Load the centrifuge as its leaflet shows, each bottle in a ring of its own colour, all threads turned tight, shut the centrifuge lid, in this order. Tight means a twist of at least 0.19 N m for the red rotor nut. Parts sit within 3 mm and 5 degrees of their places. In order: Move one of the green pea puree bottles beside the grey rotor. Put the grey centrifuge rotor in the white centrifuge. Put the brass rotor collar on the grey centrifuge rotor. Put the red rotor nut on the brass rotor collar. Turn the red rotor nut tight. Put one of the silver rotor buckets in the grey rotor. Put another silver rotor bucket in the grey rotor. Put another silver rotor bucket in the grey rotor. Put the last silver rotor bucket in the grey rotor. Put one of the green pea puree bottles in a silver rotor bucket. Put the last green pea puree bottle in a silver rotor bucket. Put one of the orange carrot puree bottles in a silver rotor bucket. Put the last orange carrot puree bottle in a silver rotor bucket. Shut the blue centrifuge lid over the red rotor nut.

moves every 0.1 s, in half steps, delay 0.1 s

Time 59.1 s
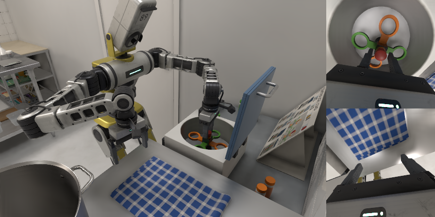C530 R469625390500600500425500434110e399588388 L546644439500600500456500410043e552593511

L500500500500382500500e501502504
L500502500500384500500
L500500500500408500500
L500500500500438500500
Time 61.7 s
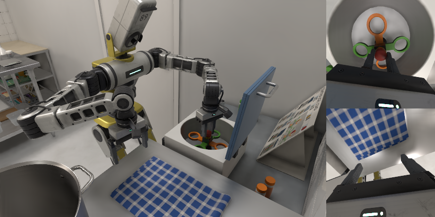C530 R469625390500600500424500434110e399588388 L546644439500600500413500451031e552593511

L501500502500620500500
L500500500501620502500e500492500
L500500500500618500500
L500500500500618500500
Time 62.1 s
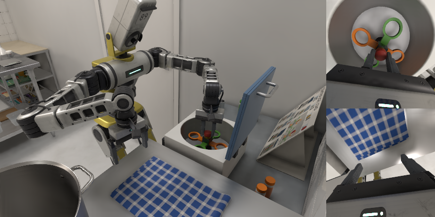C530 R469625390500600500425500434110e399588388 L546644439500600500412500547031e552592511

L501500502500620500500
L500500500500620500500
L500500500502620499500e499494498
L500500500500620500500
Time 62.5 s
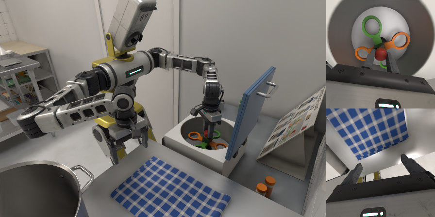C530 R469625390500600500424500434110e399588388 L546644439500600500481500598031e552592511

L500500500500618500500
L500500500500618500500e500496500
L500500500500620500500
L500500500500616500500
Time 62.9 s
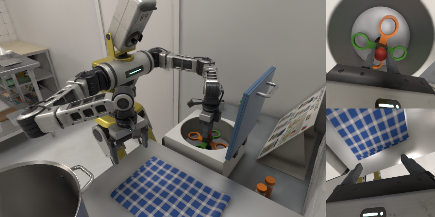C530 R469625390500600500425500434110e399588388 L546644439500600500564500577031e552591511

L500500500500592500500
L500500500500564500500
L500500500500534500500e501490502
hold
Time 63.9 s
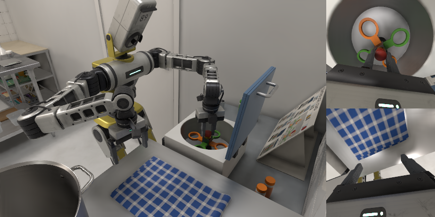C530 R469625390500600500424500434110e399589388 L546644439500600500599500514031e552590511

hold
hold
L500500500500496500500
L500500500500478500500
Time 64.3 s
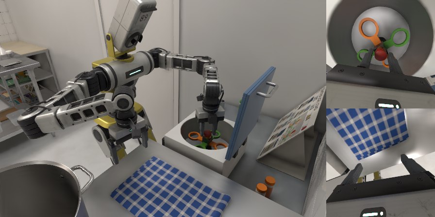C530 R469625390500600500425500434110e399589388 L546644439500600500599500514043e552590511

L500500500500452500500
L500500500500420500500
L498500501500396500500
L498500501500384500500
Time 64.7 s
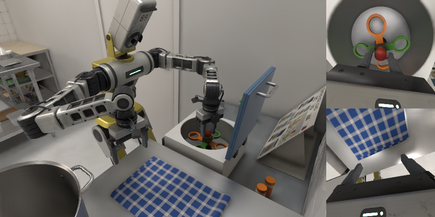C530 R469625390500600500425500434110e399589388 L546644439500600500588500547043e552591511

L500500500500382500500e500500500
L502500499500380500500
L502500499500380500500
L500500500500382500500e500502500
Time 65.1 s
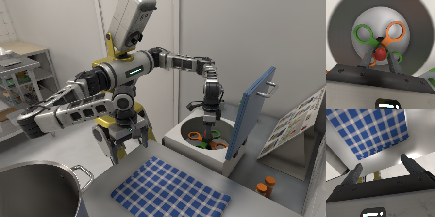C530 R469625390500600500425500434110e399588388 L546644439500600500509500600043e552591511

L500500500500382500500
L500500500500380500500
L500500500501380502500e500498500
L500500500501382502500
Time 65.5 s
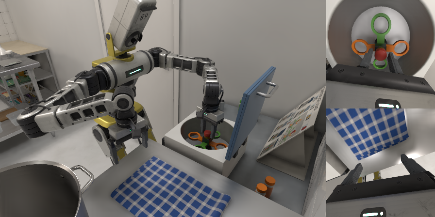C530 R469625390500600500425500434110e399588388 L546644439500600499429500570043e552592511

L500498500500382500500
L500500500500380500500
L501500502500380500500
L500500500500380500500e500498500
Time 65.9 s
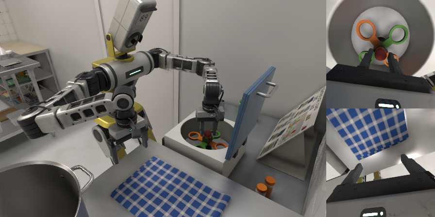C530 R469625390500600500424500434110e399589388 L546644439500600500401500489043e552593511

L500500500500382500500
L500500500500382500500
L500502500501380502500
L500500500500380500500e499504498
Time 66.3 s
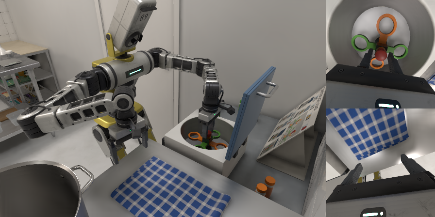C530 R469625390500600500425500434110e399588388 L546644439500600500446500416043e552593511

L498500501500382500500
L498500501500382500500e500502500
L501500502500386500500
L502500499500408500500
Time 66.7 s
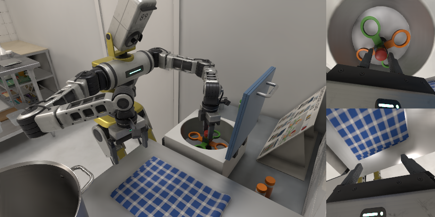C530 R469625390500600500425500434110e399588388 L546644439500600500531500405043e552594511

L500500500500436500500
L500500500500466500500
L500500500
hold
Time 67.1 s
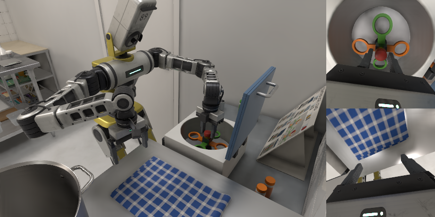C530 R469625390500600500424500434110e399588388 L546644439500600500566500425043e551595511

hold
L500500500500500500460
L500500500500500500460
L500500500500500500462
hold
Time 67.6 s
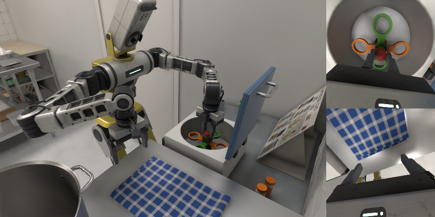C530 R469625390500600500424500434110e399588388 L546644439500600500566500425031e551595511

L498500501500512500500
L498500501500532500500e502490503
L498500501500562500500
L498500501500594500500
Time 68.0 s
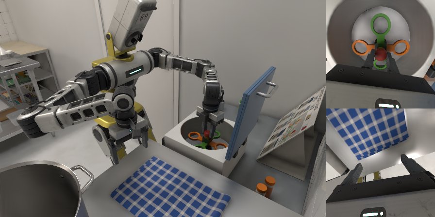C530 R469625390500600500424500434110e399588388 L546644439500600500558500418031e552594511

L498500501500614500500
L498500501500620500500
L498500501500620500500e501494502
L498500501500620500500
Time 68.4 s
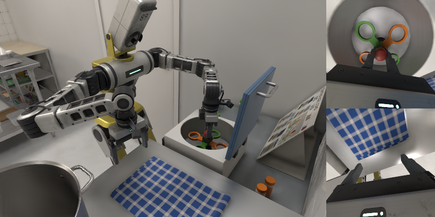C530 R469625390500600500424500434110e399588388 L546644439500600500496500400031e551594511

L498500501500622500500
L498500501500622500500e501496502
L499500503500620500500
L499500503501620502500
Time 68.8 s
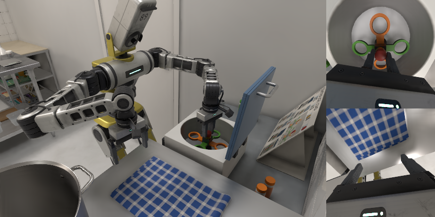C530 R469625390500600500425500434110e399588388 L546644439500600500419500441031e552593511

L499500503501620502500e501494502
L499500503500620500500
L499500503500620500500
L501500502501622502500
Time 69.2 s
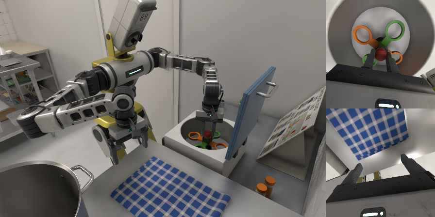C530 R469625390500600500424500434110e399588388 L546644439500600500407501536031e552592511

L501500502501622502500e500494500
L501500502500620500500
L501500502500618500500
L501500502502618499500
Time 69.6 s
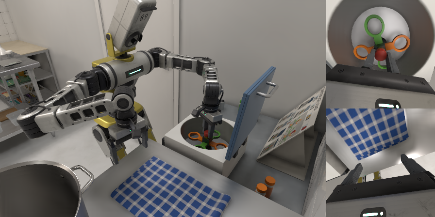C530 R469625390500600500424500434110e399588388 L545644439500600500470500595031e552592511

L501500502502620499500e499496498
L501500502500620500500
L500500500500618500500
L500500500500618500500e500494500
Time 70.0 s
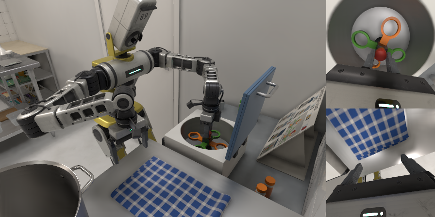C530 R469625390500600500425500434110e399588388 L545644439500600500555500583031e552591511

L500500500500604500500
L500500500500578500500
L500500500500548500500
L500500500500522500500
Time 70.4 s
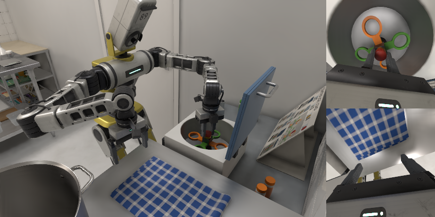C530 R469625390500600500425500434110e399588388 L546644439500600500597500524031e552591511

hold
hold
L500500500500500500512
hold
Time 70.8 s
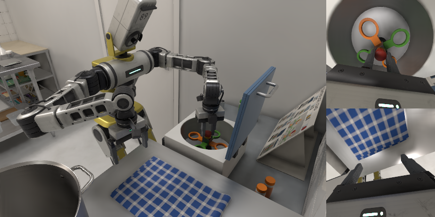C530 R469625390500600500425500434110e399588388 L546644439500600500599500514031e552591511

hold
hold
L500500500500496500500
L500500500500478500500
L500500500500454500500
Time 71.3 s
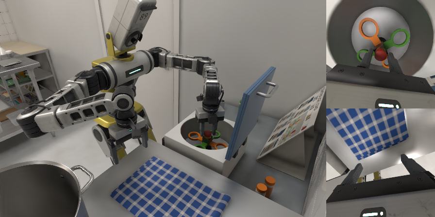C530 R469625390500600500424500434110e399588388 L546644439500600500599500515043e552591511

L500500500500422500500e501494502
L500500500500396500500
L500500500500384500500
L500500500500380500500
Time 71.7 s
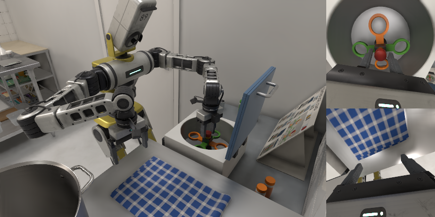C530 R469625390500600500424500434110e399588388 L546644439500600500577500564043e552591511

L500500500502380499500
L500500500502380499500e499496498
L499500498500382500500
L502500499500382500500
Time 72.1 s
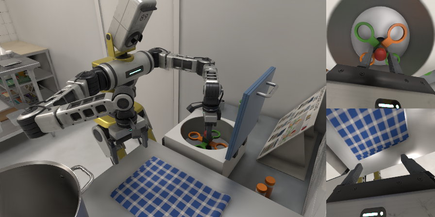C530 R469625390500600500424500434110e399588388 L546644439500600500498500600043e552591511

L502500499500380500500
L500500500500380500500e500502500
L498500501500382500500
L501500502500382500500
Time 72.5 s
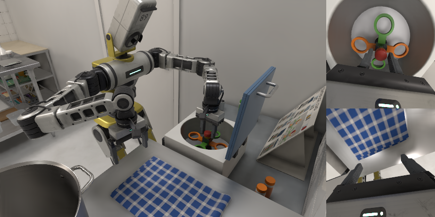C530 R469625390500600500424500434110e399588388 L546644439500600500428500570043e552592511

L501500502500380500500e501498502
L501500502500380500500
L500500500500380500500
L500500500500382500500
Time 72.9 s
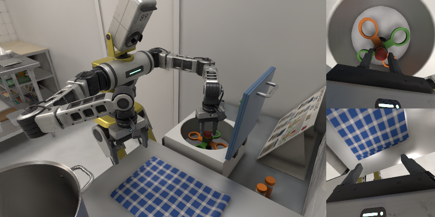C530 R469625390500600500425500434110e399588388 L546644439500600500401500488043e552592511

L500500500500382500500
L497500499500380500500e499502498
L498500501500380500500
L500500500500382500500
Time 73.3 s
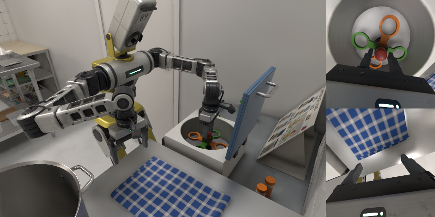C530 R469625390500600500424500434110e399588388 L546644439500600500456500410043e552594511

L500502500500382500500e500502500
L500500500500386500500
L500498500500408500500
L500500500500436500500
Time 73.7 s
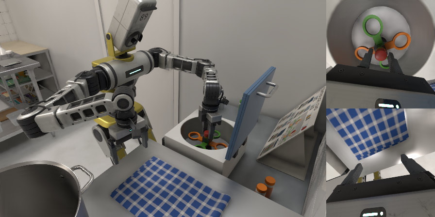C530 R469625390500600500424500434110e399588388 L546644439500600500541500409043e552594511

L500500500500466500500
L500500500
hold
hold
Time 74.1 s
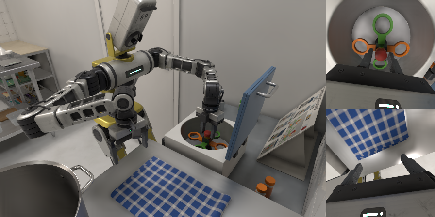C530 R469625390500600500424500434110e399588388 L546644439500600500566500425043e551595511

L500500500500500500460
L500500500500500500460
L498500501500502500469
hold
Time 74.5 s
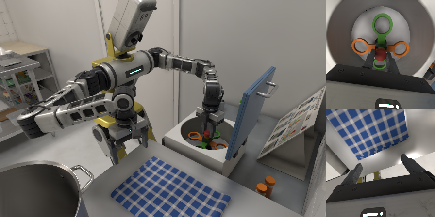C530 R469625390500600500424500434110e399588388 L546644439500600500566500425031e551595511

L498500501500512500500
L498500501500532500500
L498500501500562500500e502490503
L498500501500594500500
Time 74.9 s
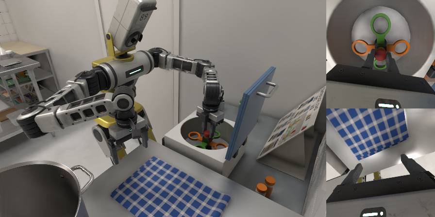C530 R469625390500600500425500434110e399588388 L546644439500600500558500418031e551595511

L498500501500614500500
L498500501500620500500
L498500501500620500500
L498500501500620500500e501494502
